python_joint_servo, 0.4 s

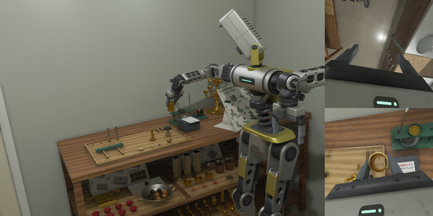R joints 107 113 -112 121 -133 89 92, 264 -592 199, 9 -56 -83, -99 -15 0, 49. L joints 33 114 -30 118 110 -86 15, 286 443 299, 0 0 -100, 0 100 0, 110. Torso joints 485. Base. Camera 1155 1269 774, -39 -88 -28, -90 43 -9
right.servo_j([1.875, 1.969, -1.951, 2.110, -2.319, 1.556, 1.599])
right.gripper.move(0.049)
left.servo_j([0.578, 1.991, -0.516, 2.064, 1.926, -1.495, 0.259])
left.gripper.move(0.110)
torso.move(0.485)
base.move(0.000, 0.000, 0.000)

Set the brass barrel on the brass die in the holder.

right.servo_j([1.855, 2.209, -1.859, 2.088, -2.341, 1.606, 1.560])
right.gripper.move(0.038)
left.servo_j([0.579, 1.992, -0.515, 2.064, 1.927, -1.496, 0.258])
